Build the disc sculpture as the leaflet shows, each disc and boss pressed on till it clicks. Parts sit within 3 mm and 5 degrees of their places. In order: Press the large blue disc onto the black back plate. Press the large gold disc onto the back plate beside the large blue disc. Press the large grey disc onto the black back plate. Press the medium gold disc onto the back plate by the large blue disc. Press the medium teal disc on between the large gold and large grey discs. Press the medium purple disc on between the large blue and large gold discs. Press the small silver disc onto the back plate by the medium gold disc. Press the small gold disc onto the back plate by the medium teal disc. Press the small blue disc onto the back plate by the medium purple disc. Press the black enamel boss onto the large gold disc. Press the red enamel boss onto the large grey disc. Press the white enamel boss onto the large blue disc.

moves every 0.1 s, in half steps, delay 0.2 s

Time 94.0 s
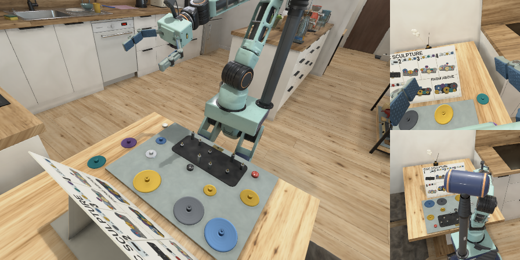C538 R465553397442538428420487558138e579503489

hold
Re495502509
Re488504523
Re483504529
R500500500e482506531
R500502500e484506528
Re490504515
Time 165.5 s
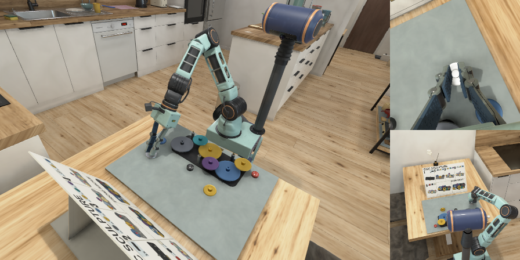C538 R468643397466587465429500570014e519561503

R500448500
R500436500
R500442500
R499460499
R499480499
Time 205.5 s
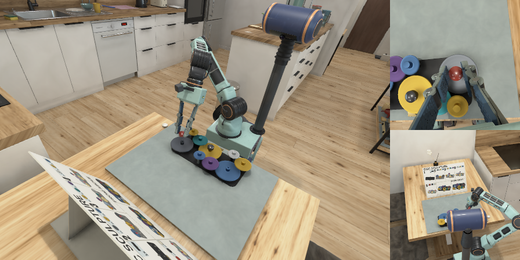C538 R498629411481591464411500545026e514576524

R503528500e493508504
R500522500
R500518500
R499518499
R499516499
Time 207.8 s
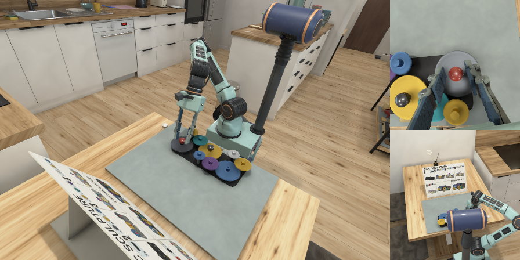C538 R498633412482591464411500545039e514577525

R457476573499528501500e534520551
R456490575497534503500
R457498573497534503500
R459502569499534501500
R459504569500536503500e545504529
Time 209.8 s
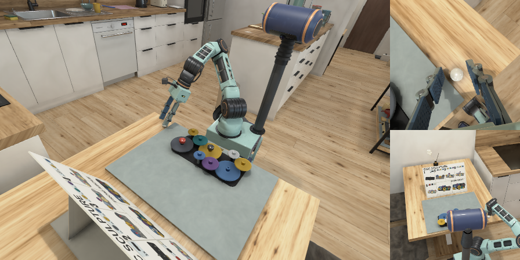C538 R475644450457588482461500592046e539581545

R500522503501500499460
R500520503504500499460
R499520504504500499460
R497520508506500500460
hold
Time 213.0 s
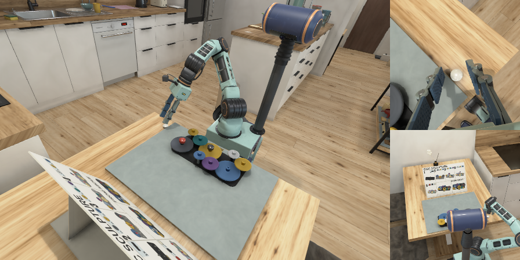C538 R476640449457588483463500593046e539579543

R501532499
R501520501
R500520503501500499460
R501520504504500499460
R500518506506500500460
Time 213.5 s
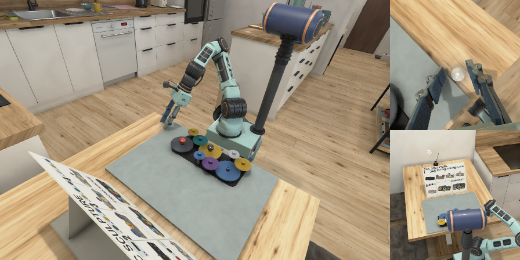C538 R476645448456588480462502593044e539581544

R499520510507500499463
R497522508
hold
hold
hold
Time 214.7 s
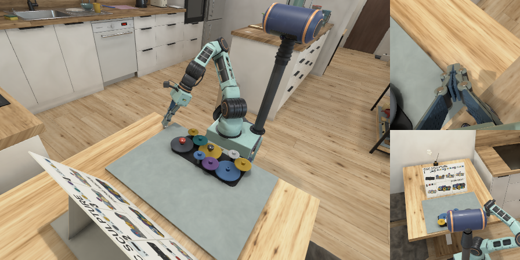C538 R476644449455588481462500592000e539580544

hold
hold
hold
R503508503
R503498503
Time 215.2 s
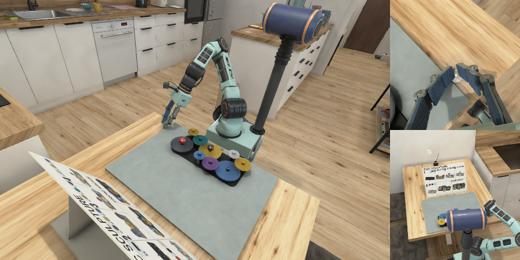C538 R476645449455588481462501592039e539580544

R503482503
R500460500
R500456500e497496497
R500466500e496498499
R499478499e499498499
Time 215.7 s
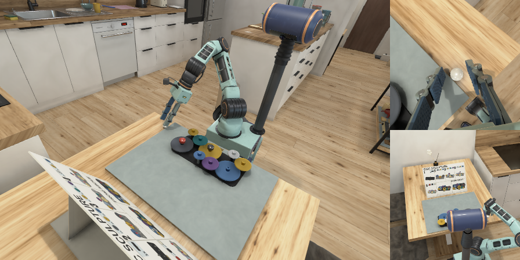C538 R476639449456588482462500593046e539579543

hold
hold
hold
hold
R500512500
R500526500
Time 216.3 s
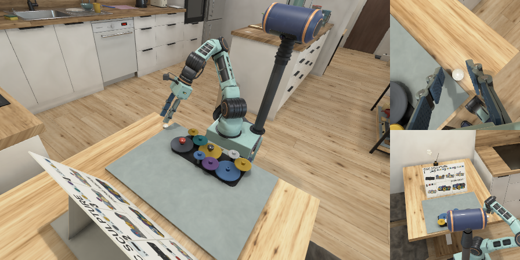C538 R476636449456588482462500592046e539579543

R500540500
R501546499e494504500
R501538499e493504501
R500524500e496502501
R500522503501502499460e499500499
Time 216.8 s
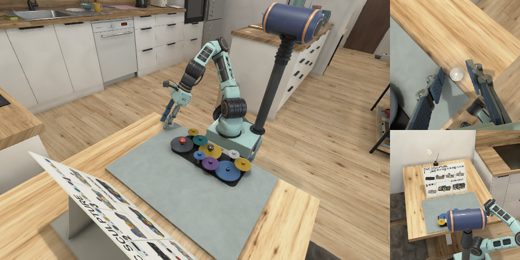C538 R476644448456588481462500592046e538580543

R499520504503502497460e499498496
R500520506504502499460
R497520508507502499462
R497522506
hold
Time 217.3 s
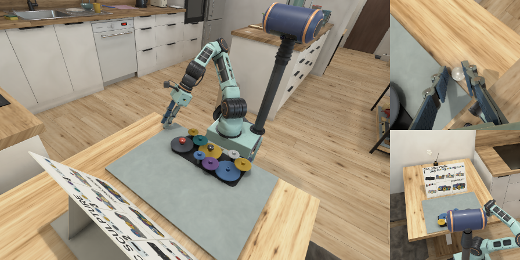C538 R476645449456588480463502593019e539580544

hold
hold
hold
R499522501501500499540
hold
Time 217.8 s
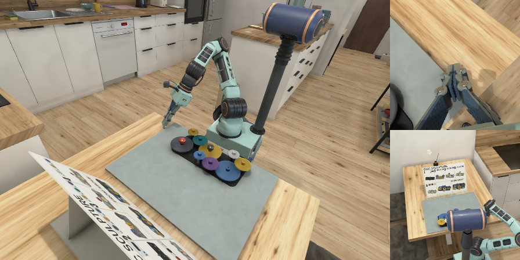C538 R476644449456588482463500593000e539579543

hold
hold
hold
hold
hold
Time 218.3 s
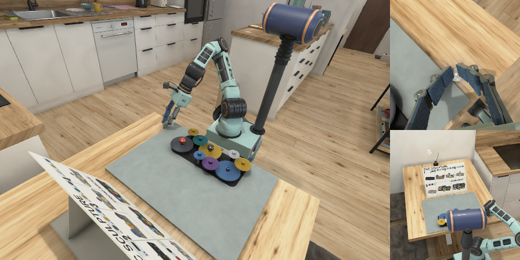C538 R476646449456588482463501593040e539580543

hold
R501512501501500499497
hold
hold
hold
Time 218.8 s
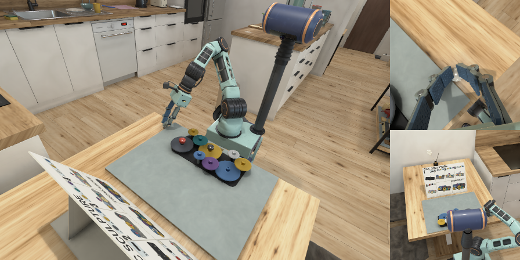C538 R476646449456588482463500593039e539580543

hold
hold
hold
hold
hold
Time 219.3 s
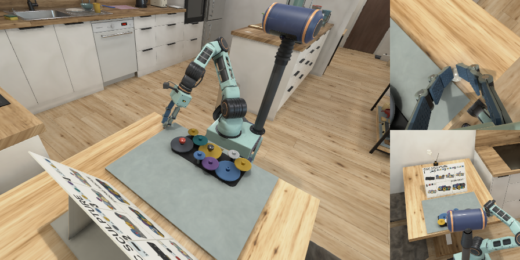C538 R476646449456588482463500593039e539580543

hold
hold
hold
hold
hold
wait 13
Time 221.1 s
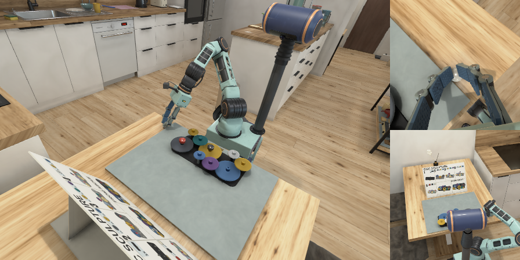C538 R476646449456588482462500593038e539580543

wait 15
R501504501
R501494501
R501478501
R500458500
R500456500e499498499
R500466500
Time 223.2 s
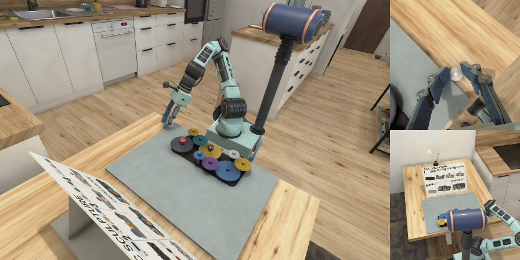C538 R476643449457588482463500593043e539579543

R499480499
R500492500
R500498500
R500500500
hold
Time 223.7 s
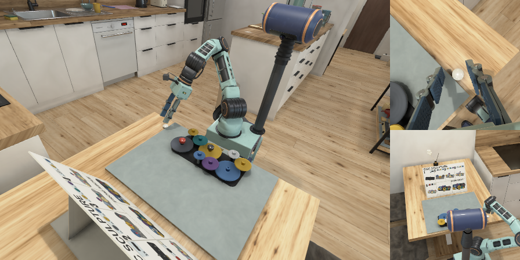C538 R476636449457588482463500593045e539579543

hold
R497500497500508500500
R496502496500518497500
R497502497500526497500
R499502499500532497500e509460460
R499500499500534497500
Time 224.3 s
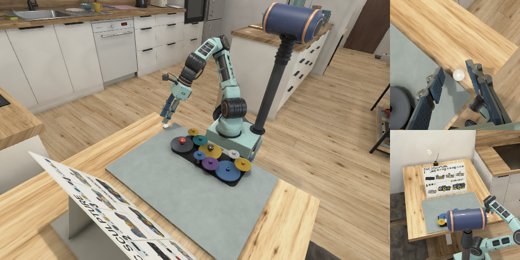C538 R475636448456589487474501597045e540573538

R499500499500536497500
R500500500500536497500
R500502500500536497500e507464453
R500502500499536496500
R500500500500536497500
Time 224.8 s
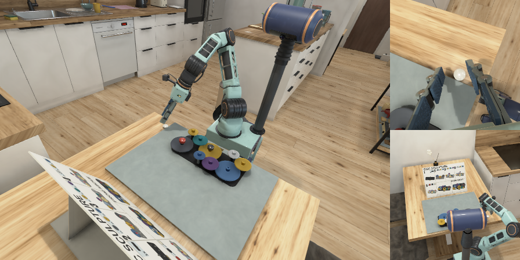C538 R475636448457590502508501600045e543562525

R499500501500536497500
R499502501500534497500
R500502500499536496500
R501502499500536497500e505478448
R500502500500532497500
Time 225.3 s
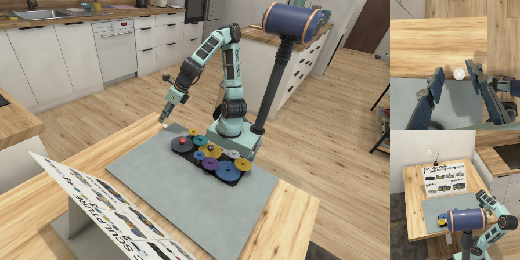C538 R475637448464592517545501589045e546554510

R500502500500528497500
R500502500499518499500
hold
R499500501500500500500
hold
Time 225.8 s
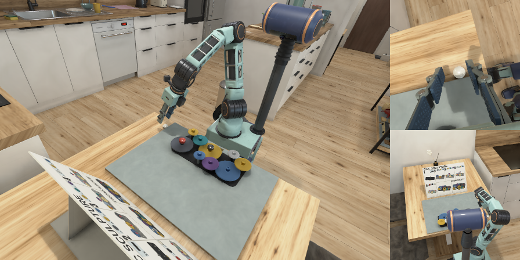C538 R475637448469592523560501580045e547550501

hold
R501510501
R503524503
R503534503
R501538501
R500532500
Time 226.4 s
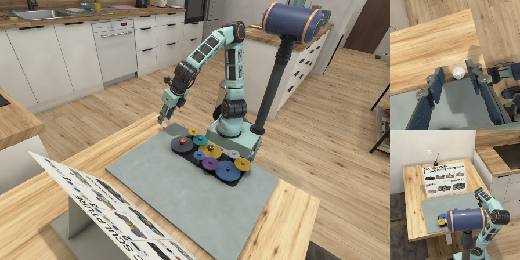C538 R476641448469592523559500581045e548550500

R501524501
hold
R500502500
hold
R500500500500500500460
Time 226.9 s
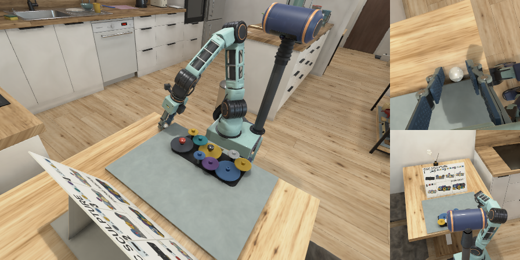C538 R476647449468592523559500581045e548549497

R500500500500500500460
R500500500500500500460
R500500500500500500467
hold
hold
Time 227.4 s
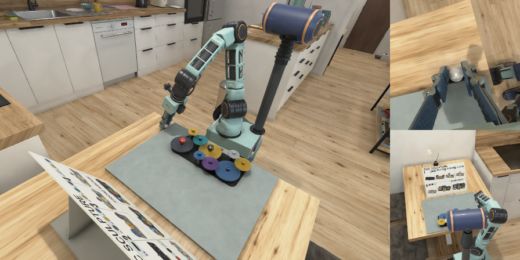C538 R476647449468592523559500581027e548549497

hold
hold
R500482500
R500458500e494506525
R500432500e494510534
R500416500e498508527
